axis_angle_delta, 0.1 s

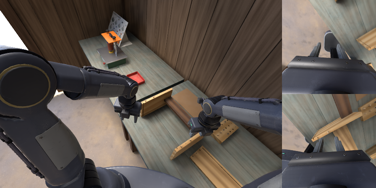R 362 -183 245, 0 0 -100, 32 -95 0, 38. L 359 140 274, 0 2 -100, -1 -100 -2, 54. Base. Head 12 49. Camera 49 16 841, 64 13 -76, 21 -98 0

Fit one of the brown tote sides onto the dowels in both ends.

right position: -0.4 -1.6 0.7; rotation: 0.01 0.00 1.00 9.4; gripper: 4.5
left position: -1.4 -6.1 -0.9; rotation: -0.11 -0.01 -0.99 5.0; gripper: 4.6
